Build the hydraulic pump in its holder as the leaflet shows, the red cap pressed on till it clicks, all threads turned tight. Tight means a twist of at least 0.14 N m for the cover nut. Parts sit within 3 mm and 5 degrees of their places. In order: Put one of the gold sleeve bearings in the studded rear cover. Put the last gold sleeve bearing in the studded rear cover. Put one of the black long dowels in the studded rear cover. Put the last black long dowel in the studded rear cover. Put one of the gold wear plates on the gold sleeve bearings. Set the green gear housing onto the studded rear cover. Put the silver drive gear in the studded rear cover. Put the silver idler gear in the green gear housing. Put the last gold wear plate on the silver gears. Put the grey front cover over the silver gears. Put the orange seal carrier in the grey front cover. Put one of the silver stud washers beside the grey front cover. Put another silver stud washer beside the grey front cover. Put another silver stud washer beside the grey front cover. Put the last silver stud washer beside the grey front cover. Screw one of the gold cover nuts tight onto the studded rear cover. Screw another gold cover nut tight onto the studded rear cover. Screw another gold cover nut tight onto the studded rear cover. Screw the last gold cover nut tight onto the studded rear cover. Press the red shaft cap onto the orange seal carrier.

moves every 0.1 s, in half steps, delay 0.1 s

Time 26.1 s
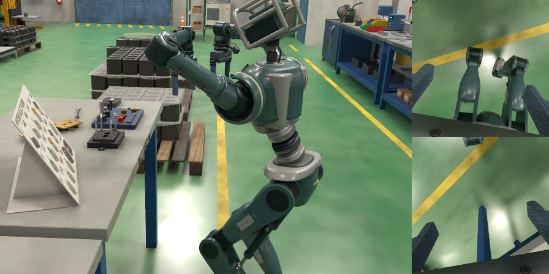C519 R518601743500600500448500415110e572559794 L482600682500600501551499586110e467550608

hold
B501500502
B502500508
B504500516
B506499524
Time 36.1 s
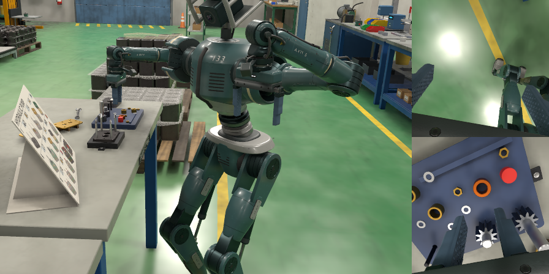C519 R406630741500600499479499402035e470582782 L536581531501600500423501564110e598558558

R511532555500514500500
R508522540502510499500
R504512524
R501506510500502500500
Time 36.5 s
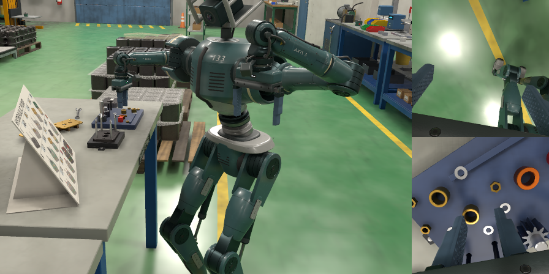C519 R409638755500600500468500405035e479584782 L536581531501600500423501564110e598558558

R501502502
hold
hold
R500502500
R499504503
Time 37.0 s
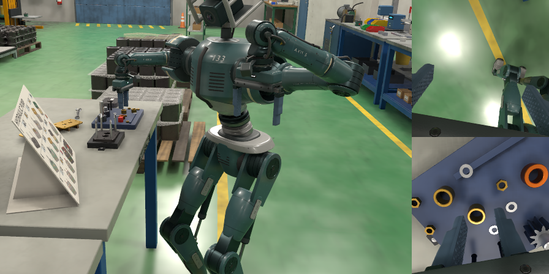C519 R409639756500600500467500405035e480584782 L536581531501600500423501564110e598558558

R499506504
R501510504
R502514506
R499514504
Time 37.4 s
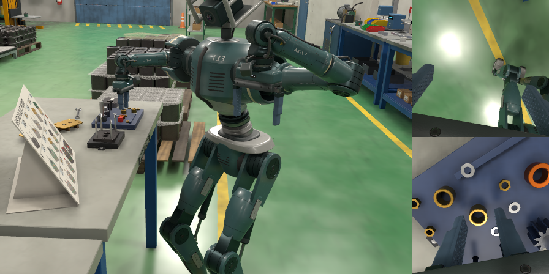C519 R409640757500600500467500405035e480584782 L536581531501600500423501564110e598558558

R499514503e502508499
R500510500e499510498
hold
R500502500
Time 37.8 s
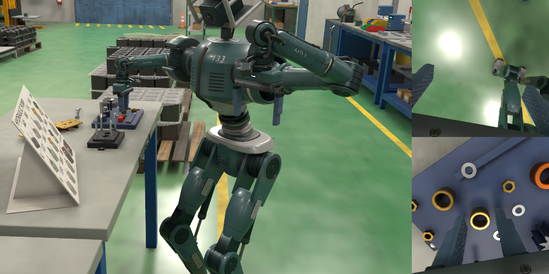C519 R409643758500600500467500405035e481585781 L536581531501600500423501564110e598558558

R500500500500500500465
R500500500
hold
hold
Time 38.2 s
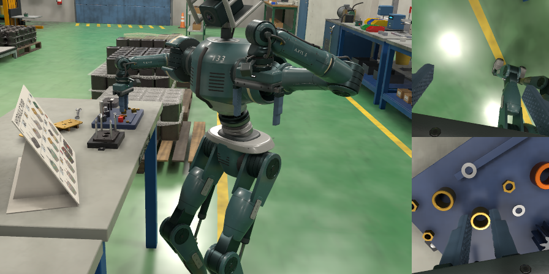C519 R409643758500600500467500405024e481585781 L536581531501600500423501564110e598558558

hold
hold
R499486496
R497468491
R491446474e482492502
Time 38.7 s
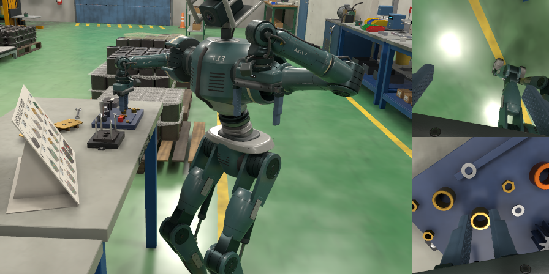C519 R409642757500600500467500405023e480585782 L536581531501600500423501564110e598558558

R483434453e460490501
R475436428502498499500e436492499
R471448411
R466456397500498500500
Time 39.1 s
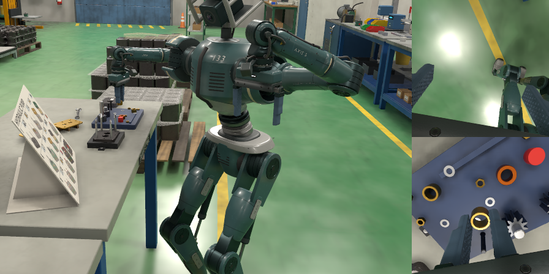C519 R405629747500600500468500405023e472583782 L536581531501600500423501564110e598558558

R467462389e392484477
R475468388500498500500e393486468
R482474388e399482461
R493480384498498501500e402480452
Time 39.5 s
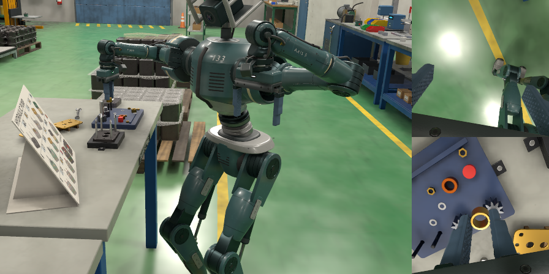C519 R399621723500600501469501405023e449579777 L536581531501600500423501564110e598558558

R503484382498498501500
R516488382500498500500
R523494384500498500500
R528504388
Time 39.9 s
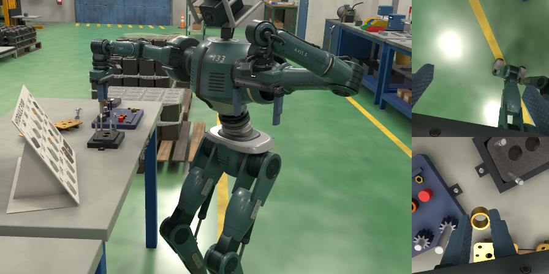C519 R399617697500600501471500404023e428574765 L536581531501600500423501564110e598558558

R529512396
R525528419
R517544441500498500500
R509556465
